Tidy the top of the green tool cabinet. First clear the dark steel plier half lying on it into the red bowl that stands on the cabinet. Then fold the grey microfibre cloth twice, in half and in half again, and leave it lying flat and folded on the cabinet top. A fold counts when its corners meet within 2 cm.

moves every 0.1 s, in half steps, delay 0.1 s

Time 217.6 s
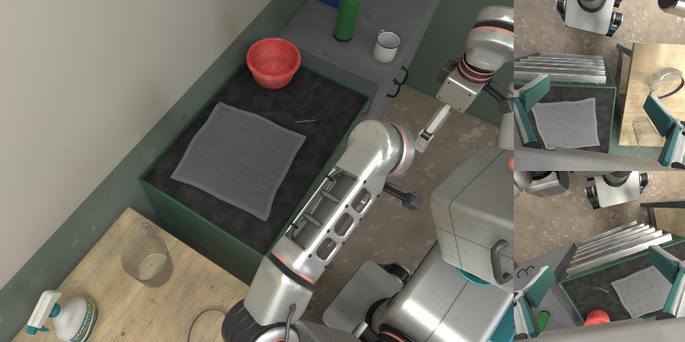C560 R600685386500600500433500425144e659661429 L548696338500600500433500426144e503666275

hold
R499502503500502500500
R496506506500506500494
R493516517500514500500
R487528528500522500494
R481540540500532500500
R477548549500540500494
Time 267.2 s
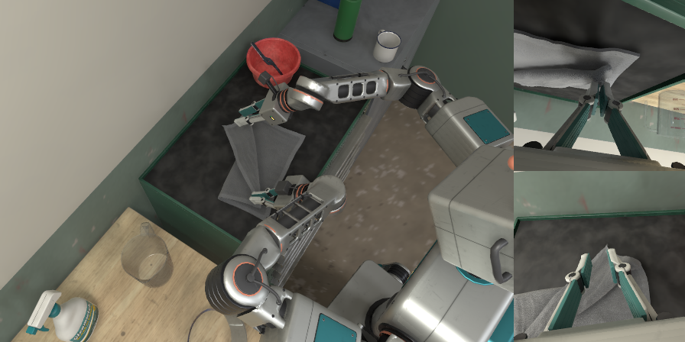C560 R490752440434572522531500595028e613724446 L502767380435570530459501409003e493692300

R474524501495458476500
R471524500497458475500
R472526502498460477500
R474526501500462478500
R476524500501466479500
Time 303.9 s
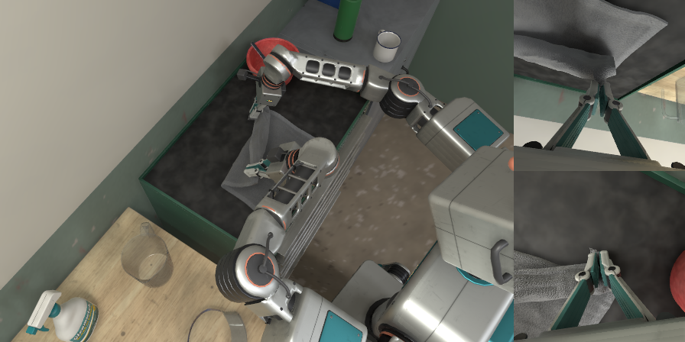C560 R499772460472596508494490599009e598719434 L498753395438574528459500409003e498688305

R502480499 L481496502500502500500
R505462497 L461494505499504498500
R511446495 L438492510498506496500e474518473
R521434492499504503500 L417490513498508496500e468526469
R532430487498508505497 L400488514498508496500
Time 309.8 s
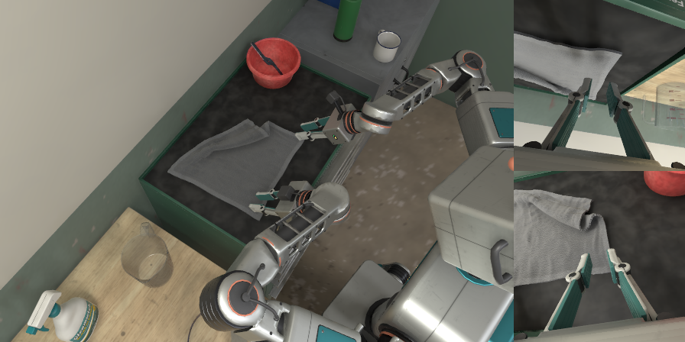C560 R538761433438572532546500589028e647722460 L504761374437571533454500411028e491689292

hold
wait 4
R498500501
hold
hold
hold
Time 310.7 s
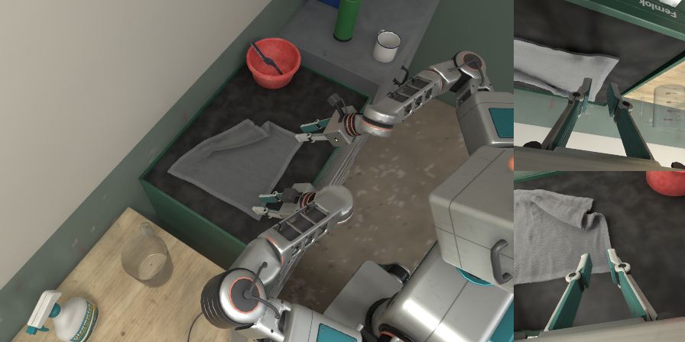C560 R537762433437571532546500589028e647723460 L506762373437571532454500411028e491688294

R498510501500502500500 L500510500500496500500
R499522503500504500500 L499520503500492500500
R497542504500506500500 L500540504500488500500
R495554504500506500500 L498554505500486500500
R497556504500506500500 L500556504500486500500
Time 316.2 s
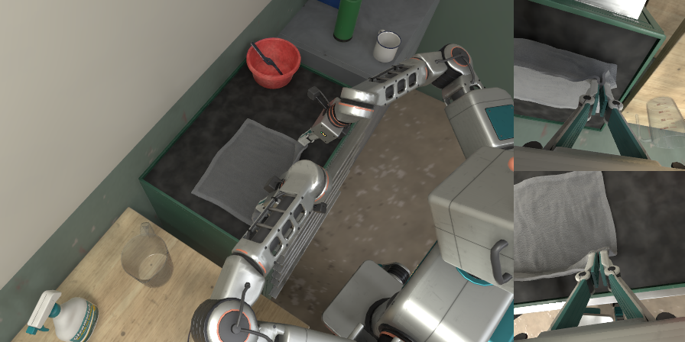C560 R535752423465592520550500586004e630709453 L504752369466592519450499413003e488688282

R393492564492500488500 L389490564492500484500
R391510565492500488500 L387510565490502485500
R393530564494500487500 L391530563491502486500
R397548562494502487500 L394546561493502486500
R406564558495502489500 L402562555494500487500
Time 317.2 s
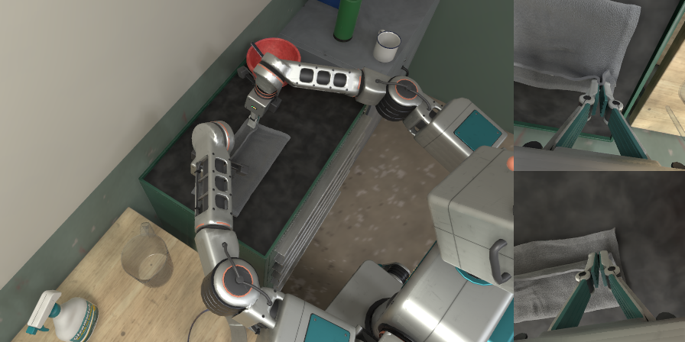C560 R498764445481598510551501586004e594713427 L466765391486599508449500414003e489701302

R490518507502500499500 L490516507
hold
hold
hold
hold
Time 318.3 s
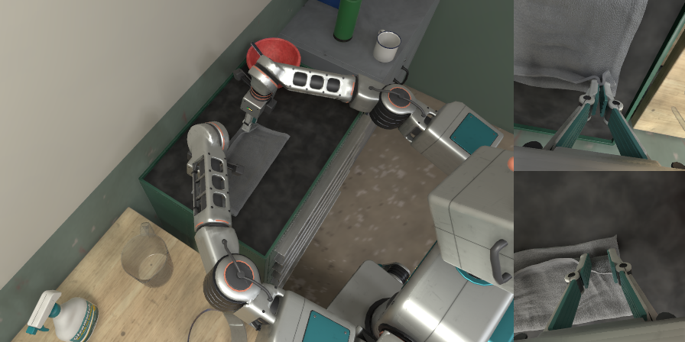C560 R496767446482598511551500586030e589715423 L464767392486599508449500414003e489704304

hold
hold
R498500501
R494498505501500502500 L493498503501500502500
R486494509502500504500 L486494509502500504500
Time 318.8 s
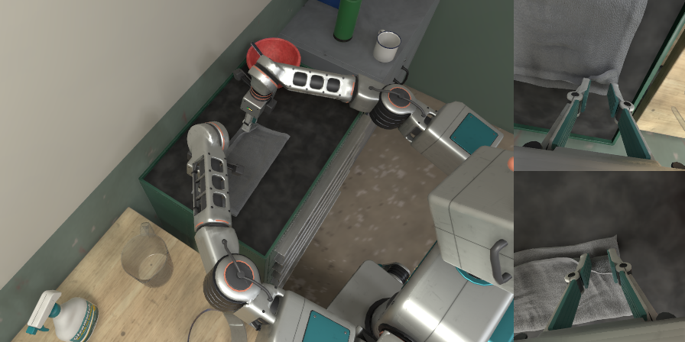C560 R496767446482598511551500586030e589715423 L464767392486599508449500414031e489704304

R475486517506500508500 L473486517505500511500
R461476521509500514500 L460476523510500515500
R453462522512500521500 L454460524512500521500
R452452516514500524500 L452446516515502522511
R459448493514500524500 L459438493513502523500
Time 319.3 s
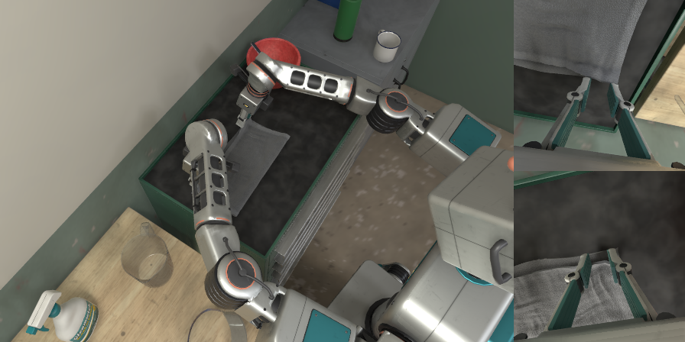C560 R490764449476596514551500586030e587715419 L458764395479597512449500414031e490703305

R466452465513500523500 L466436461511500519527
R470464428511500519500 L470444423509500514500e466474401
R472480398510500515503 L473452396506500508520
R473490378508500512500 L475458377504500505500
R474496366507500510504 L475462368502500504522
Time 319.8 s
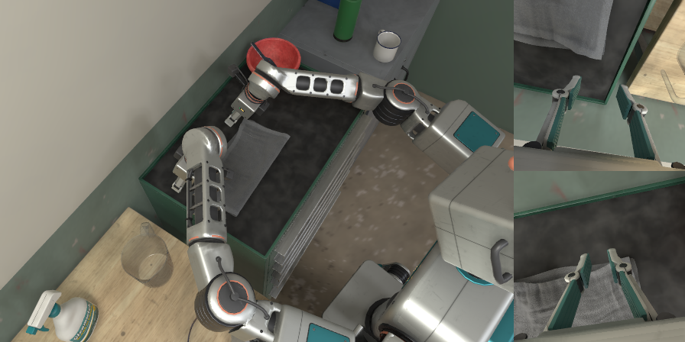C560 R483756441462590523551500586030e591712423 L451752387468593519449500414071e486698291

R474498362504500509500 L475462364
R474500362504500509500e476500463 L475464364501500502522
R474502362504500509500e470502455 L475464364
R474504362504500509500e466504447 L477464363500500500522
R476510365504500509500 L476464361
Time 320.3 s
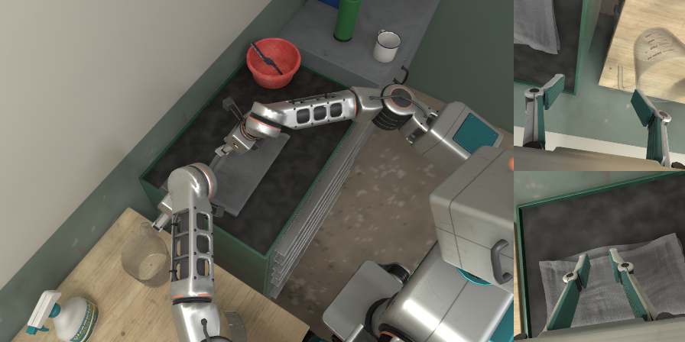C560 R478755414456586527551500586034e587711418 L446744360465591521449500414110e482695263

R477518372503500507500 L478464364499498503517
R480526388503500505500 L478468375
R483530404503500505500e471522449 L482472391499500503506
R487526431e477526462 L485478417
R492518451e486526476 L489484443500500500500
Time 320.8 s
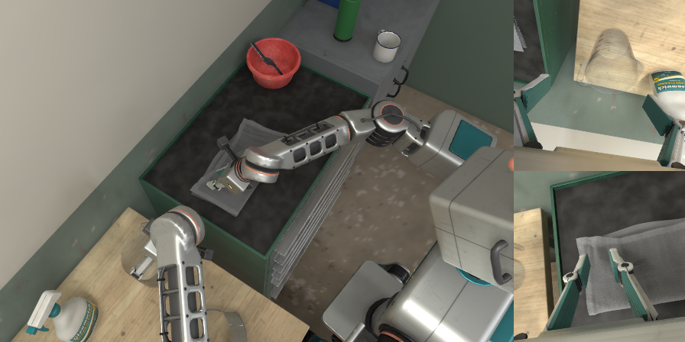C560 R473759389452583529552500586034e580713406 L441737333464591522449500414144e485697239

L493492468
R498506487
hold
hold
hold
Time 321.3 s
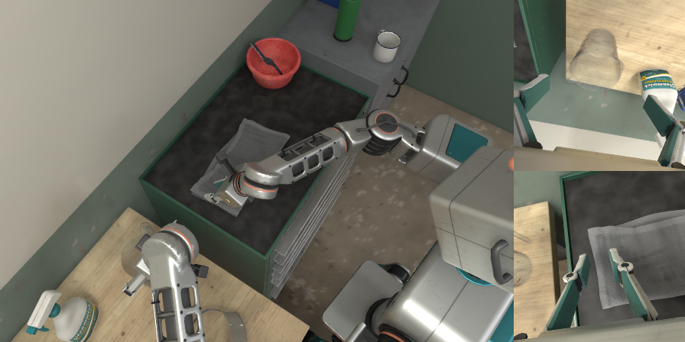C560 R472761382451582529552500586034e578716403 L440736326464591522449500414144e486698233

R500508504
R501520506
R502538513
R502550514
R502552513e502520514
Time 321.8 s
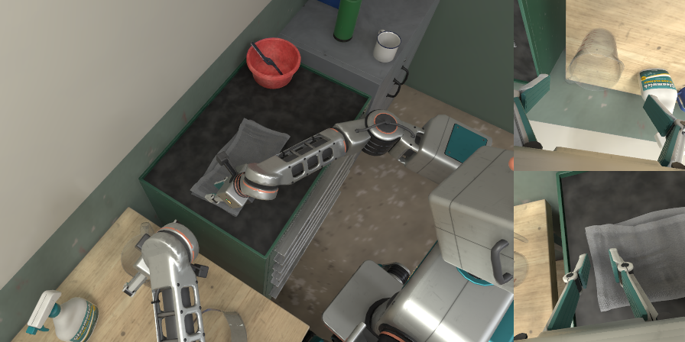C560 R472765384451582529552500586034e579718404 L440736326464591522449500414144e486698233

R501546506e502510508
R502532504
R501520502
R503512505
R503508507500500500490
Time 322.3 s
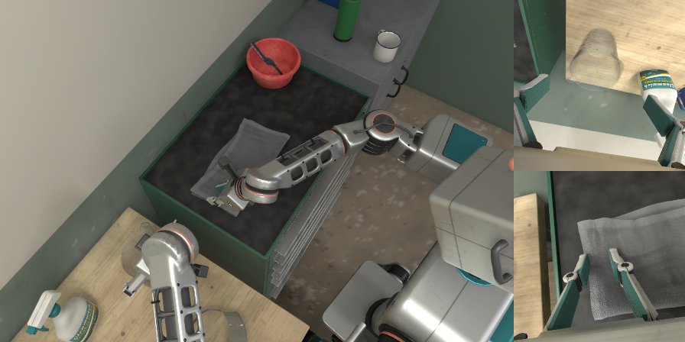C560 R473772385451582529551500586034e579720406 L440735326464591522449500414144e486698233

R505508511500500500490
R506508513500500500490
R505508515500500500490
R503508512499500498490 L500500500
R504508514499500498490
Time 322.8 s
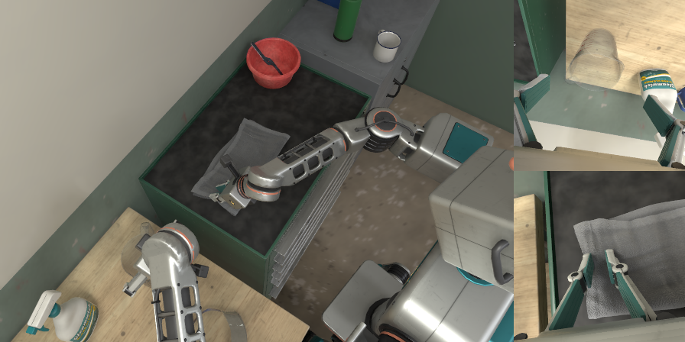C560 R473773387450582529551500586018e580720408 L440736326464591522449500414144e486698233

R505508511499500498494
hold
hold
hold
R502506504500502500495
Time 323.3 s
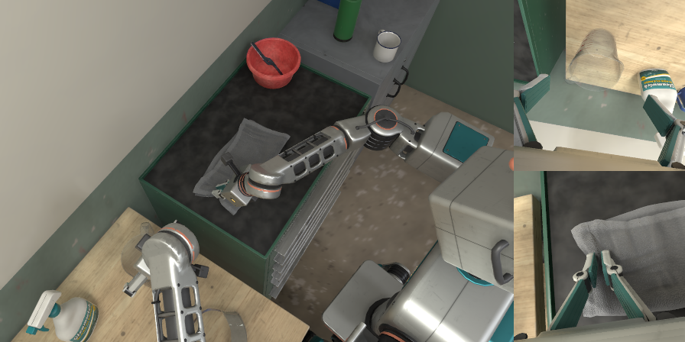C560 R474773388450582529551500586010e581721409 L440735326464591522449500414144e486698233

R502506504500502500495
hold
hold
R499508503501500497500
hold
hold
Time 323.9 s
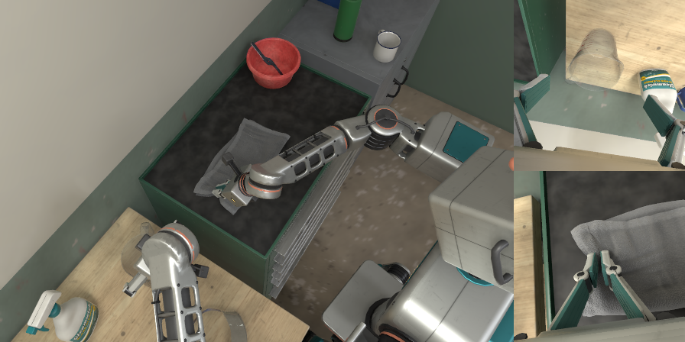C560 R474773388450582529551500586008e581721410 L440735326464591522449500414144e486698233

hold
R503500507498500501500
R506490513496500502500
R511474523491500504500
R518454533486500507500
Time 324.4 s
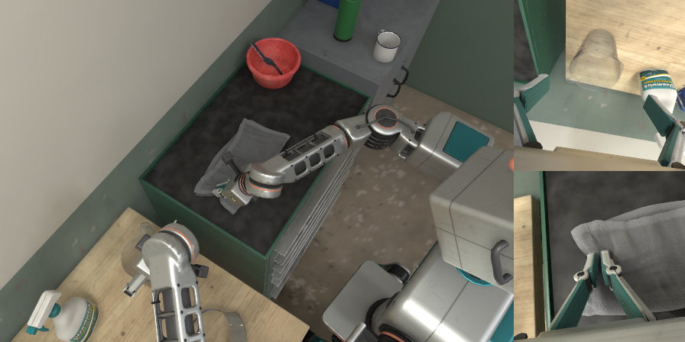C560 R475773389450582529551501586007e581720411 L440736326464591522449500414144e486698233

R527432547481500511500
R534420557477500513500
R539414568472500516500
R545414576468500517500
R552422586463500520500
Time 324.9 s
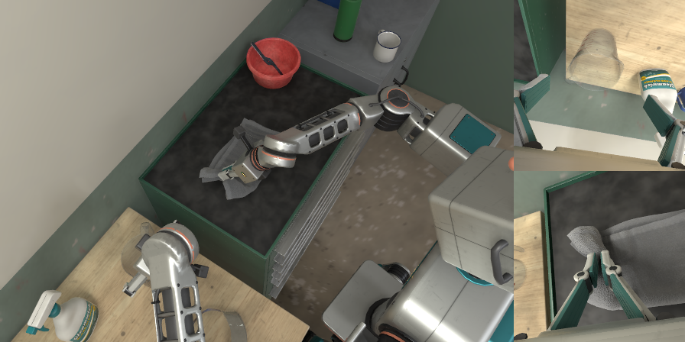C560 R480760398444581518551516585007e591718425 L440735326464591522449500414144e486698233

R555436593462500523500
R559458600458500524500
R560484602458500524500
R561512604459500526500
R560536602459500526500
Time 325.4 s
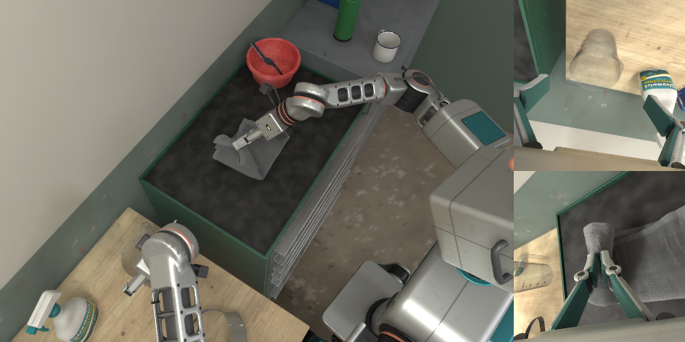C560 R491748417432574497546545577007e611726445 L440735326464591522449500414144e486698233

R555558598461500525500
R551570589464502522500
R542574573469502519500
R535568559476502516500
R523552540484500512500
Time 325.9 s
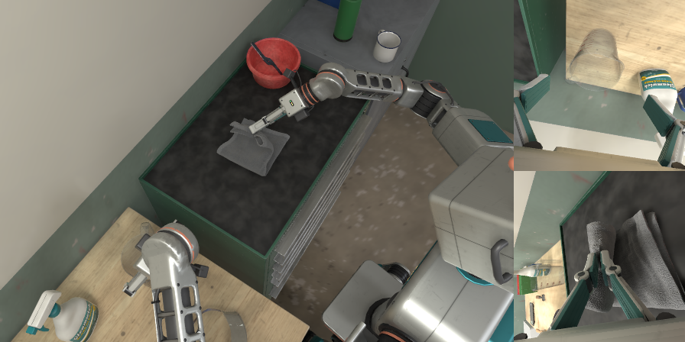C560 R501759435422559480537570561006e632748454 L440735326464591522449500414144e486698233

R514536524490500507500
hold
R503510505
hold
hold
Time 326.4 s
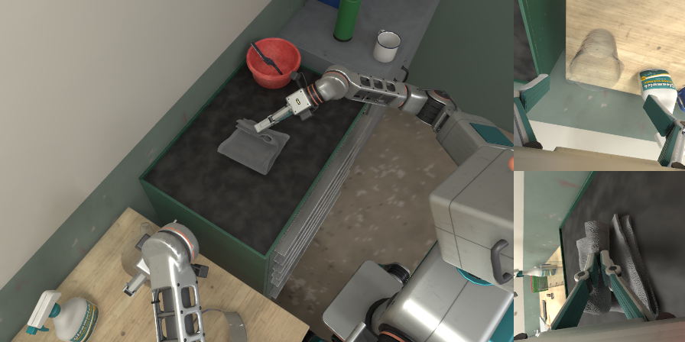C560 R504766441418553476533577555006e639756454 L440735326464591522449500414144e486698233

hold
hold
R500500500500500500528
hold
hold
hold
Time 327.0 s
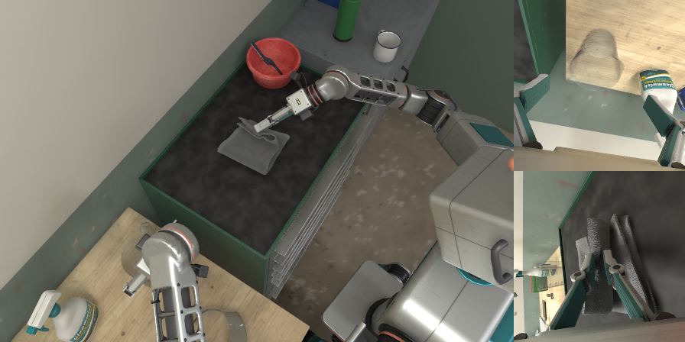C560 R505766441419553476533577555025e639756454 L440735326464591522449500414144e486698233

hold
hold
R501498502
R504494505502500499500
R510484515505500496500
R519472526510500493500
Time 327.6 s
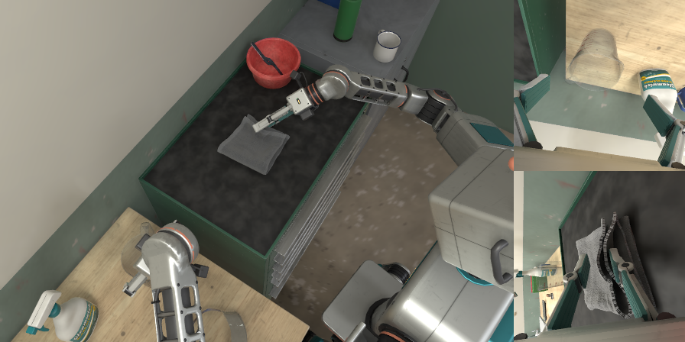C560 R505766441419553476533576556035e639756454 L440736326464591522449500414144e486698233

R525458534515500490510
R532450536520498486500
R534442530525498482530
R535440523529498477500
R534438510532498474535
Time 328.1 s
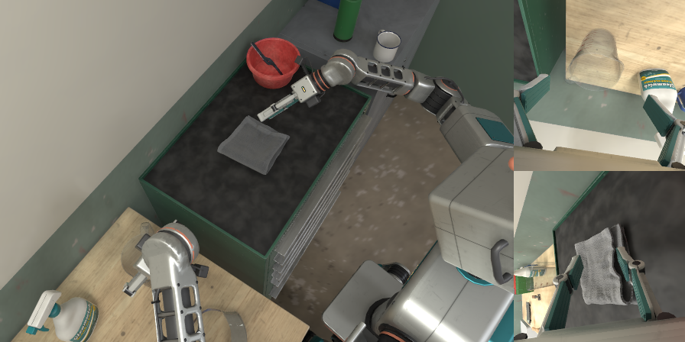C560 R510757448424562483539566565065e640746457 L440735326464591522449500414144e486698233

R532438502535498472500
R531438496535496472540
R531438496538498473500
R531440496537498476532
R530446497534500479500
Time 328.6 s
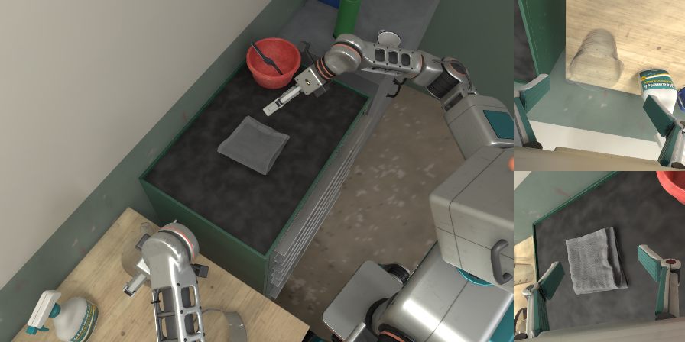C560 R517744448437577499547540579123e637727458 L440736326464591522449500414144e486698233

R523456498528500484512
R517468499519500489500
R511480499512500492500
hold
hold
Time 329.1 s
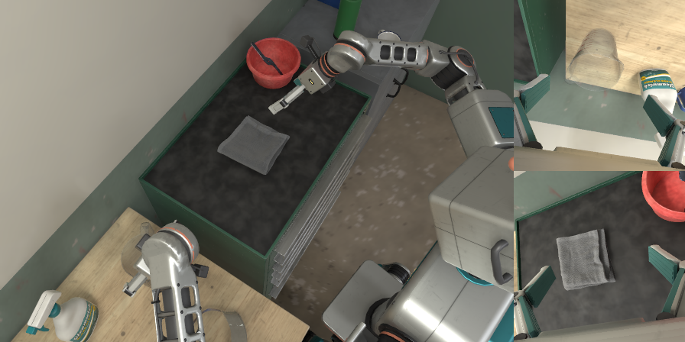C560 R521737448444582512550522584144e635714456 L440736326464591522449500414144e486698233

hold
hold
hold
hold
hold
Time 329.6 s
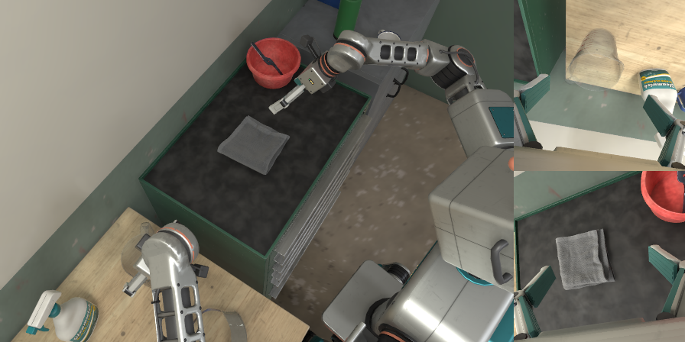C560 R521737448444582512550521584144e635713455 L440736326464591522449500414144e486698233

hold
hold
hold
hold
hold
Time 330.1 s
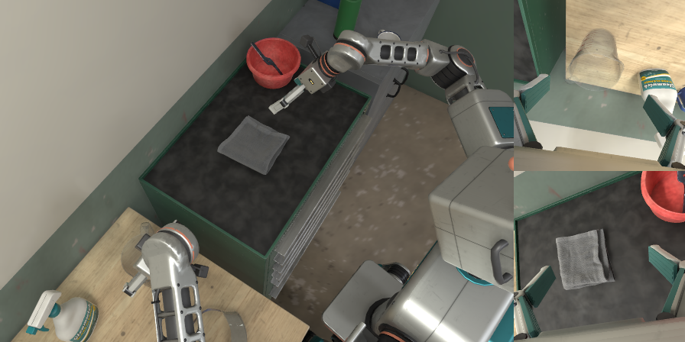C560 R521737448444582512550521584144e635713455 L440735326464591522449500414144e486698233

done
